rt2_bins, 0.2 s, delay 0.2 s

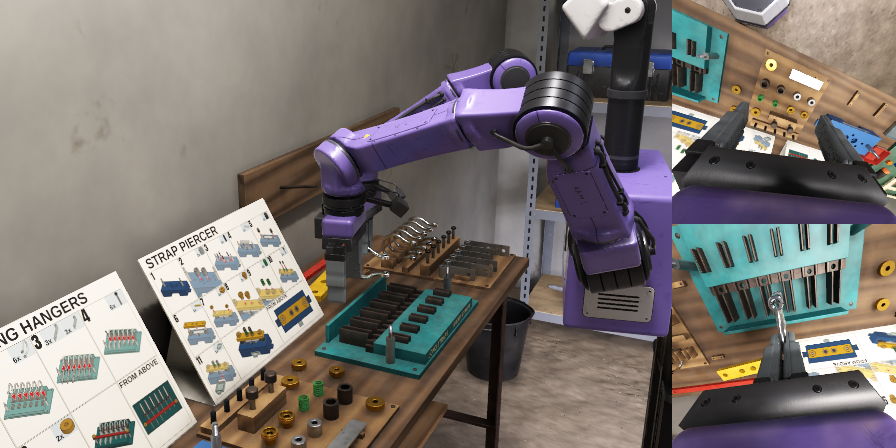R 544 -113 172, 0 -1 -100, 20 98 -1, 8. L 479 284 261, 0 0 -100, 0 100 0, 94. Base. Camera 177 1411 759, 26 -91 -32, -96 -26 -2

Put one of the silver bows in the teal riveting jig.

0 126 160 123 128 127 128 240 128 128 128 128 128 128 0 128 128 128
